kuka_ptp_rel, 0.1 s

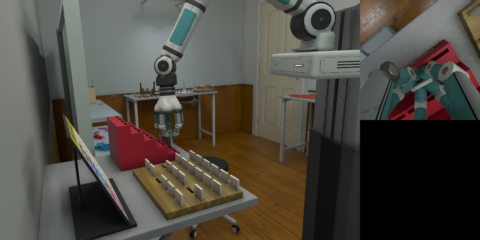R joints 2 50 101 12 31 -34, 581 12 56, -2 11 -99, 93 37 2, 12, tips 0 -13 145, 13 -6 146, 8 12 146, -8 12 146, -13 -7 146. Torso joints 879. Camera 596 968 324, -5 -98 -22, -100 6 -3

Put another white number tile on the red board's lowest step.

PTP_REL {A1 0.21, A2 0.34, A3 -0.22, A4 0.02, A5 -0.10, A6 -0.24}
GRIP(0.0)
